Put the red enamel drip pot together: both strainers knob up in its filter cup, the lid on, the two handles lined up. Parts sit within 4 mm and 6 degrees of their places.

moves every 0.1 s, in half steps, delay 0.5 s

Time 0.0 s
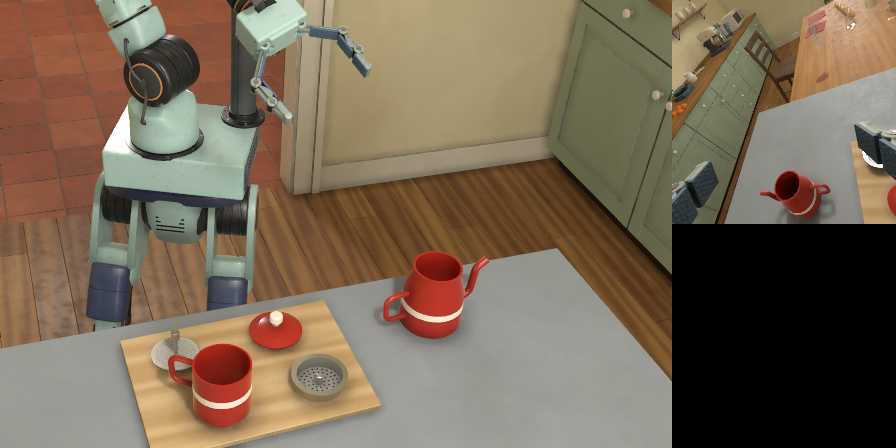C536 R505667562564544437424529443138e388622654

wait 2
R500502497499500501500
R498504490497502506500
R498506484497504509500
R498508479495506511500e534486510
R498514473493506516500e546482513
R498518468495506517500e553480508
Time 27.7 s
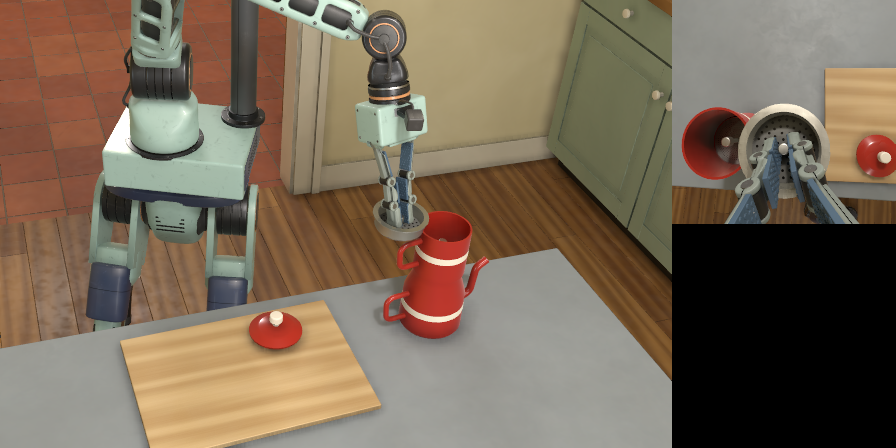C536 R538709551518595474424496435010e441627585

R500500500
hold
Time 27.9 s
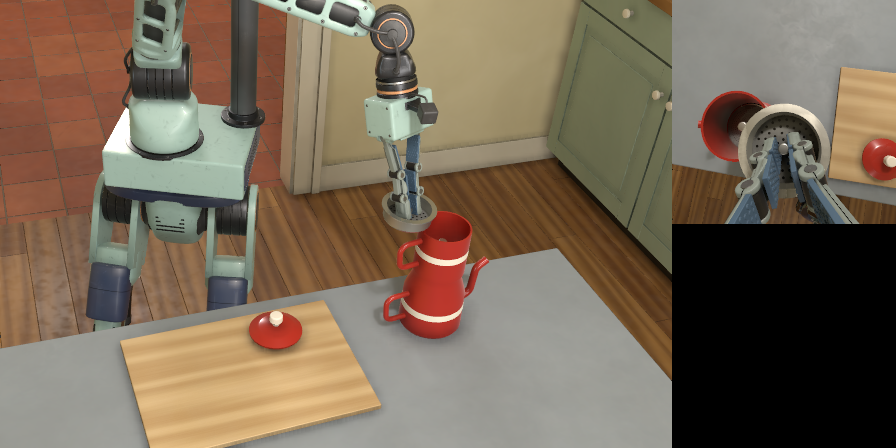C536 R541709555519595477431496427010e442628584

R503500500
R521502498501500501500
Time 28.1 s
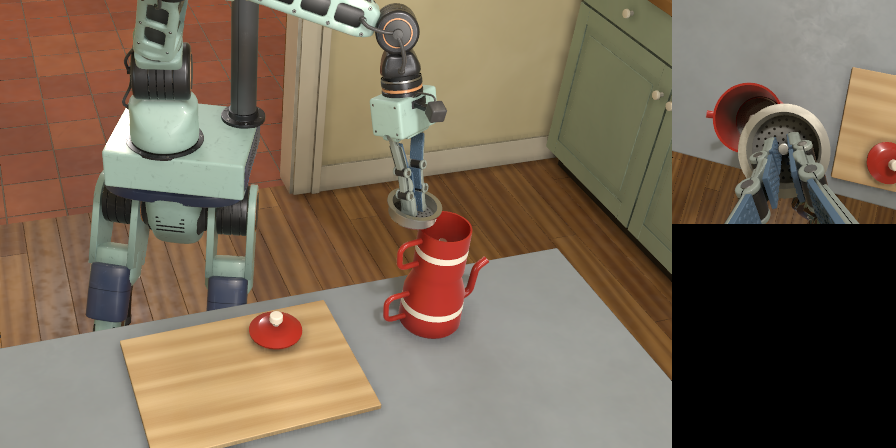C536 R542709557520596478435496424010e442628584

R542504496
R558510494
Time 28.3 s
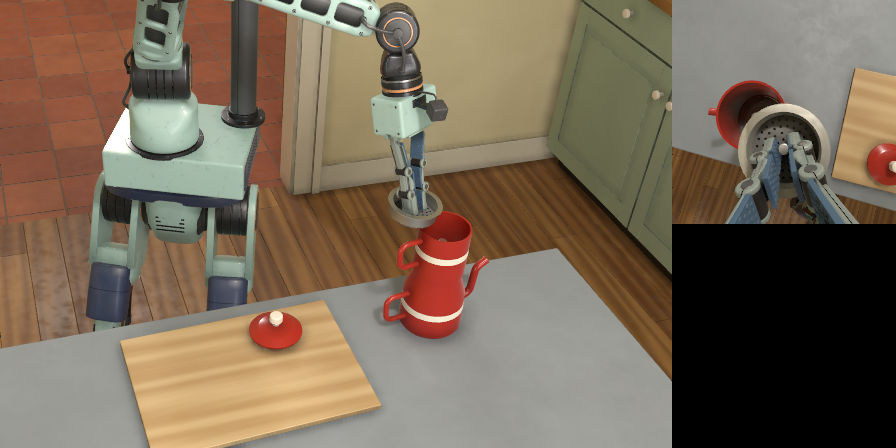C536 R542709557520596478435496424010e442628583

R561514494499500501500
R544518494
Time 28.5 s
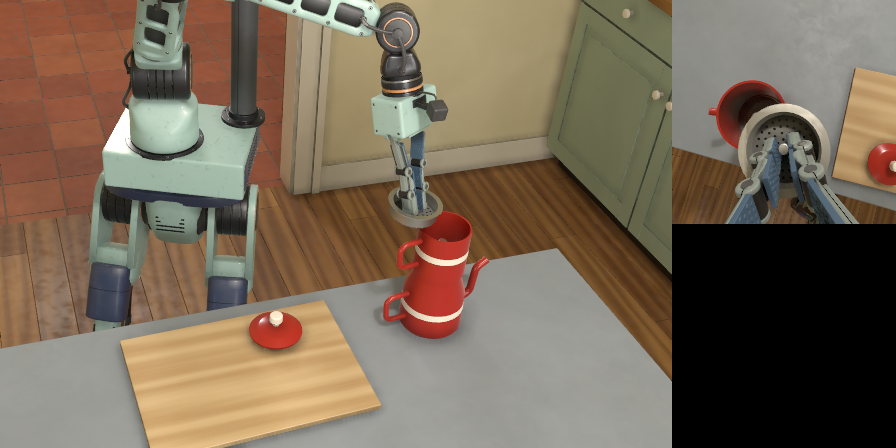C536 R543709557520596478435496424010e442628583

R524522498499500499500
R507522498498500493500
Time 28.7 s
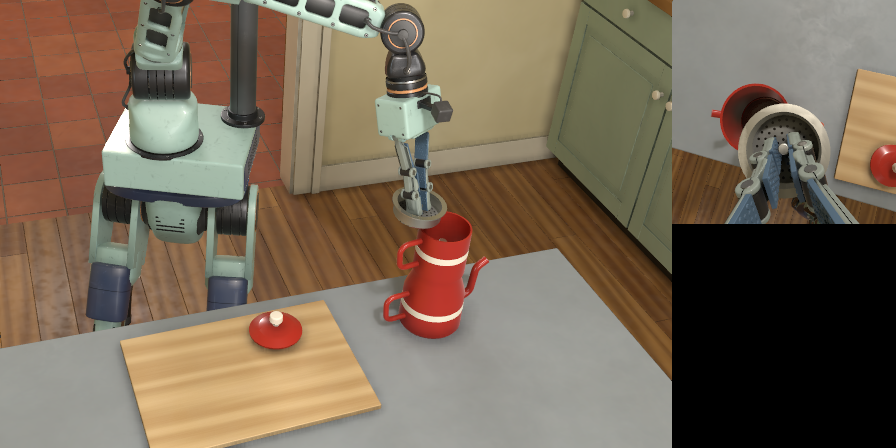C536 R546710556519596479435496424010e447631582

R499524501500500489500e477500489
R494524500501500487500
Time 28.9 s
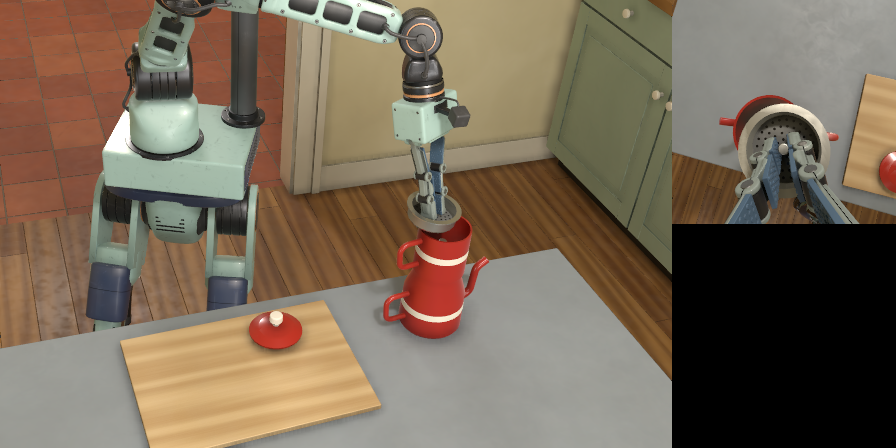C536 R555712556518596479435495424010e454634580

R494522500500500489500
R499514501
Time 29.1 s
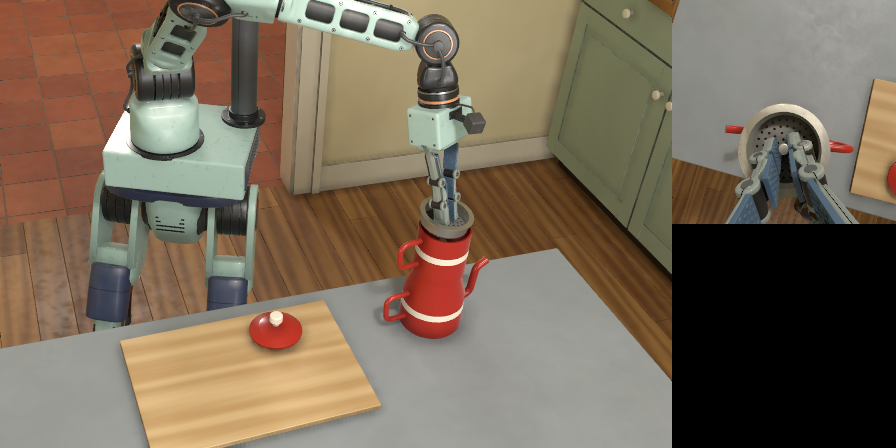C536 R556714555518596478435495424010e457636579

hold
hold
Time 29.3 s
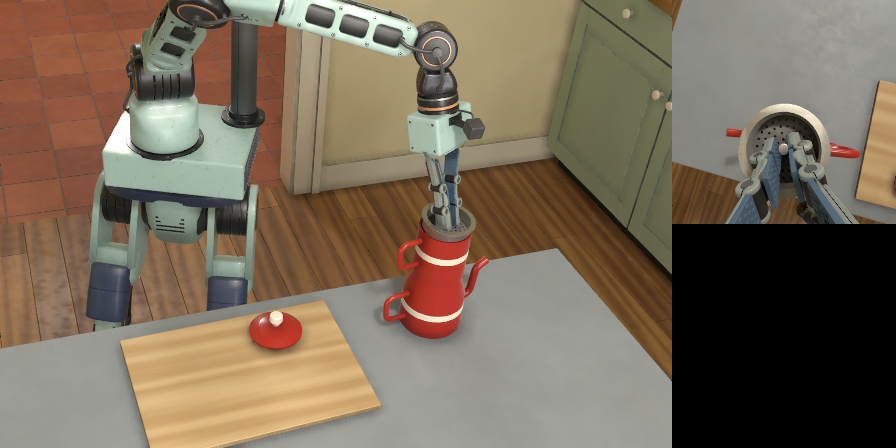C536 R556717555522595478435497424010e454636578

R500502500500500500510
hold
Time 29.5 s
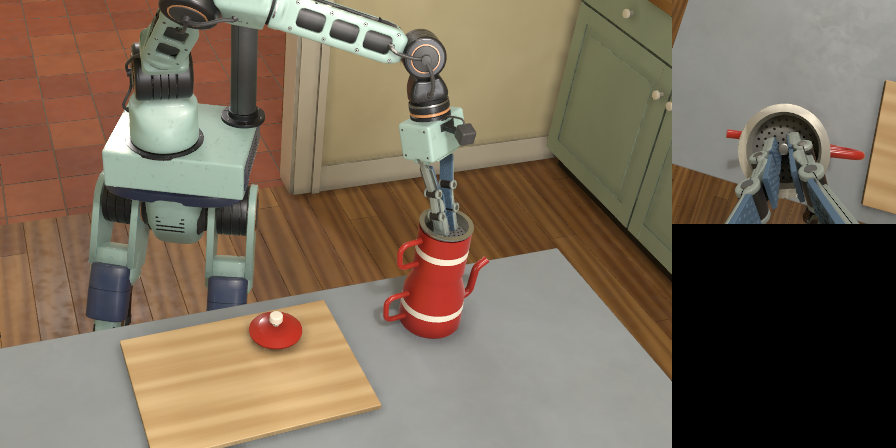C536 R556719555526594478435500424010e451636578

hold
hold
